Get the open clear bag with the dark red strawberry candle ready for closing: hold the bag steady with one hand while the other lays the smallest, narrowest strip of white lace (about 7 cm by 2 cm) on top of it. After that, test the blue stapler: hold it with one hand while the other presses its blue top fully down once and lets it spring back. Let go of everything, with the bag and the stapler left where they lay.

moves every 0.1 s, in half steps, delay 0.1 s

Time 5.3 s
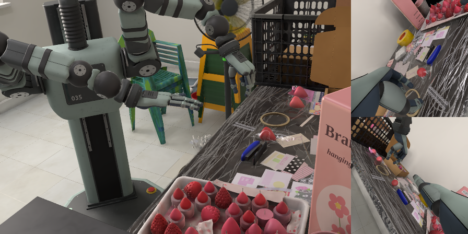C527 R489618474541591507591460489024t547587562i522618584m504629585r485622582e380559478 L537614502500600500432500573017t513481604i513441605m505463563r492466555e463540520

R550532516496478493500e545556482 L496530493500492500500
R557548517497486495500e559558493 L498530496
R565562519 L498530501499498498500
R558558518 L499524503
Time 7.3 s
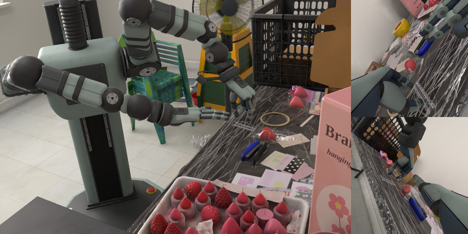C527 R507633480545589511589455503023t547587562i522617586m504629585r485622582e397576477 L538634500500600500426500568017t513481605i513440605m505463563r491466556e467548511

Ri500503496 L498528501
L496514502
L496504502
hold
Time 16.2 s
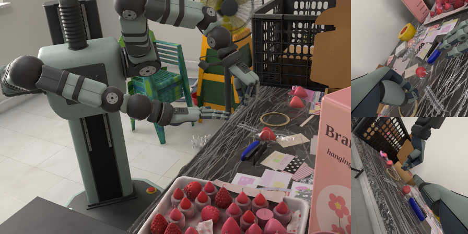C527 R507633480545589511589455503023t547587562i522617586m504629585r485622582e397576477 L540622498500600500427500568000t512468605i515457606m505464561r491466555e465545514

Ri500504496 L498528501500502500500t500516500i498481500
L498528501500502500500
L498528501500502500500t501504500i499495499
L497526499i499499499
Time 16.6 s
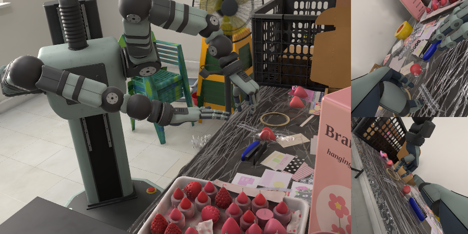C527 R507633480545589511589455503024t547587562i522619584m504629585r485622582e397576477 L540629498500600500428500569021t512484604i514438606m505464562r491466556e468547512

Ri500500499 L498526501500502500500t500499500
L498526501t500499500
L498526501499502498500i500501500
Ri500500499 L498524501t500499500
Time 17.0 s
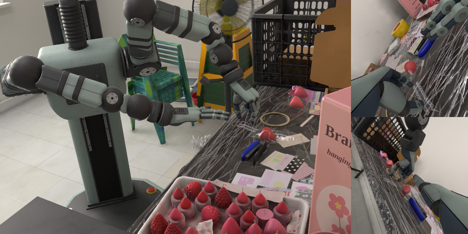C527 R507633480545589511589455503024t547587562i522618584m504629585r485622582e397576477 L540634497500600500429500570021t512484604i513438605m505464562r491466556e470549511

Ri500500499 L498522501
Ri501503496 L498520501
hold
hold
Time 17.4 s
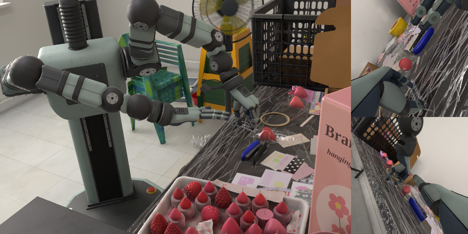C527 R507633480545589511589455503023t547587562i522616587m504629585r485622582e397576477 L540639497500600500429501570020t513484604i513439605m505464562r491466556e473551509

hold
L498506501t500499500i500502500
Lt500496500i500505500
Li500505500
Li500506500
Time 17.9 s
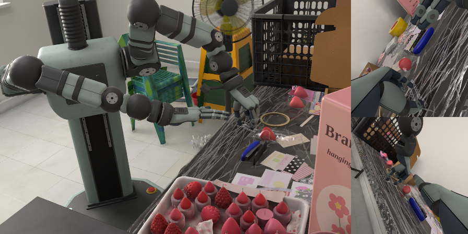C527 R507633480545589511589455503024t547587562i522618585m504629585r485622582e398576477 L540639497500600500429501570018t512482604i513440606m505464562r491466556e473551509

Lt500496500i500506500
Lt500496500i500506500
Lt500496500i500506500
Lt501496500i501507500
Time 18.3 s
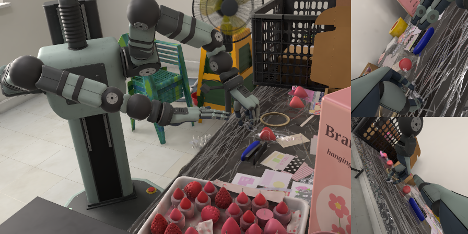C527 R507633480545589511589455503024t547587562i522618585m504629585r485622582e398576477 L540639497501600499429501571012t512479604i513446606m505464562r491466556e473551509

Lt500496500i501507499
Lt500496500i501508499
Lt500496500i501507499
Lt500496500
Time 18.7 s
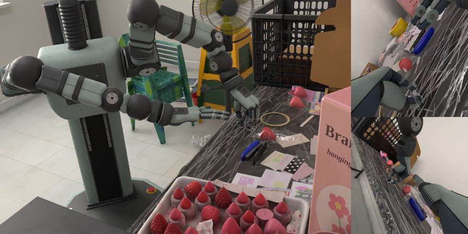C527 R507633480545589511589455503024t547587562i522618584m504629585r485622582e398576477 L540639497501600499429501570003t512474604i514454605m505464562r491466556e473551509

Lt500496500i500504500
Lt500496500i500504500
Lt500495500
Li501505499
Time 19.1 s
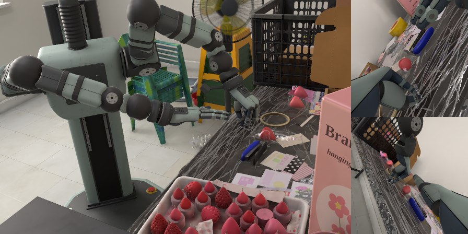C527 R507633480545589511589455503024t547587562i522618584m504629585r485622582e398576477 L540639497500600500429500570000t512472605i514459605m505464562r491466556e473551509

hold
Ri500502497 Lt501493498i501507497r500500499
Lt501488496i502512495m500500497r500500497
Lt502484494i503516493
hold
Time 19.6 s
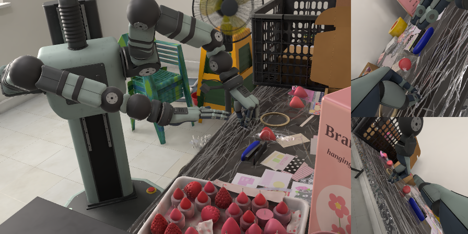C527 R507633480545589511589455503024t547587562i522618584m504629585r485622582e398576477 L540639497500600500429500570000t512471605i515459605m505463561r491466554e473551509

Lm500500497r500500498
Lt502483494i503515493r500500498
Lm500500497r500500498
Lm500500497r500500498
Lr500500498
Lm500500498r500499498
